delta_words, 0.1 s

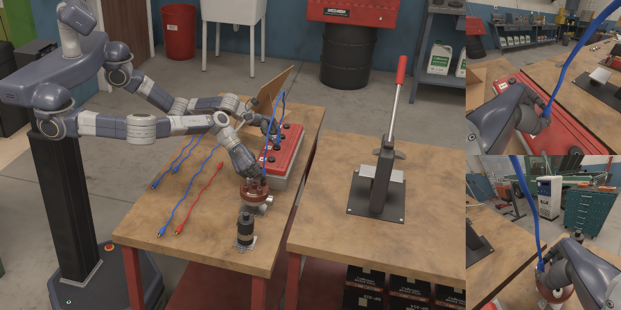R 112 999 1436, 63 77 8, 14 0 -99, 3, tips 17 34 124, 16 60 125, 7 45 63, -10 43 56, -22 42 51. L 180 1008 1682, 48 76 -44, -67 0 -74, 3, tips 15 -34 124, 17 -59 125, 7 -45 62, -10 -44 56, -22 -42 51. Base. Camera 1137, 0 54 84, 100 -1 0

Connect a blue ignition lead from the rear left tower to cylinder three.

R down 13 away 1 tipaway 0 close 3t501529487i506471486m500500500r500499500l500500500 L down 12 tipaway 0 close 3t504470487i504529486m500500500r500501499l500500500 B500500500
